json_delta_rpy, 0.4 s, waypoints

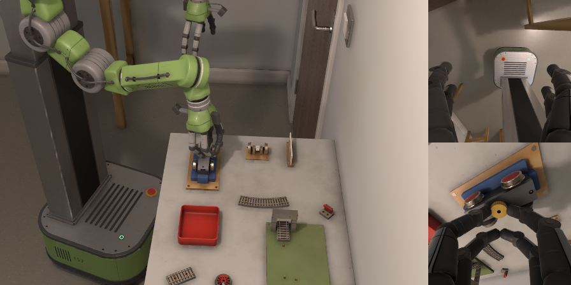R 545 -212 78, 20 -3 -98, 13 99 0, 18, tips 19 -17 147, 18 17 147, -18 7 143, -18 -6 143. L 350 169 160, 0 0 -100, 0 -100 0, 126, tips 18 74 147, 18 -74 147, -18 -74 147, -18 74 147. Base. Camera 982 -1266 1148, -28 69 -67, 93 38 1

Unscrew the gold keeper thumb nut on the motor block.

{"right": {"position": {"x": -5.3, "y": 13.0, "z": 0.0}, "rotation": {"roll": 0.1, "pitch": 0.1, "yaw": 52.0}, "grip": 0.03, "thumb": {"thumb_x": -0.2, "thumb_y": 10.3, "thumb_z": -3.9}, "index": {"index_x": 0.0, "index_y": -13.9, "index_z": -6.1}, "middle": {"middle_x": 0.0, "middle_y": -2.3, "middle_z": -1.7}, "ring": {"ring_x": 0.0, "ring_y": 1.4, "ring_z": -1.9}}, "left": {"position": {"x": 0.7, "y": 0.6, "z": 0.6}, "rotation": {"roll": 0.0, "pitch": -0.1, "yaw": 0.0}}, "base": {"forward": 0.1, "left": 0.2, "turn_left": 0.0}}
